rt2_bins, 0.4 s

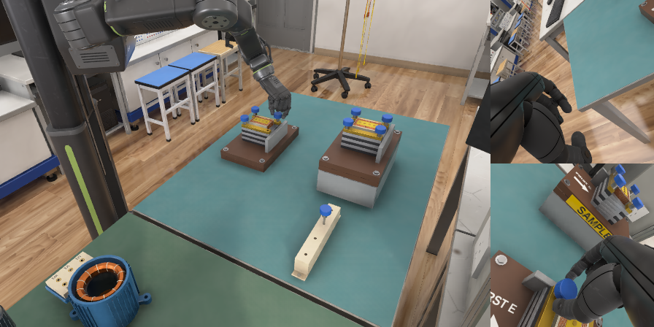R 540 -131 112, -6 -2 -100, 72 -69 -3, 15, tips 13 19 105, 14 57 106, 6 38 53, -8 36 47, -18 35 43. L 453 289 181, 0 0 -100, -93 38 0, 16, tips 14 -20 90, 14 -59 92, 5 -36 62, -8 -34 55, -18 -33 50. Base. Camera 354 -1074 617, 7 81 -58, 99 -11 -3

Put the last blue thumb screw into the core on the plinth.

0 128 128 128 128 128 128 178 128 125 128 128 134 128 128 127 134 128 127 132 129 126 131 128 128 128 128 128 128 206 128 128 128 128 128 128 128 128 128 128 128 128 128 128 128 128 128 128
